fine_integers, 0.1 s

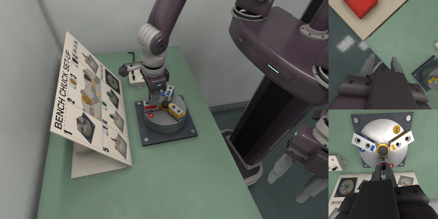R 483 -56 130, 0 0 -100, 0 100 0, 17. L 337 348 229, 31 17 -94, 49 -87 1, 48. Base. Camera 633 372 624, -26 -58 -77, -93 37 4
48258,-5632,13002,-14,-31401,10,1667,33658,34786,22948,-29119,-7672,-5249,4786,0,0,0

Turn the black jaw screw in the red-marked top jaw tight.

48259,-5600,13021,-4654,-31044,20,0,33660,34777,22948,-29111,-7668,-5252,4786,-3,2,0
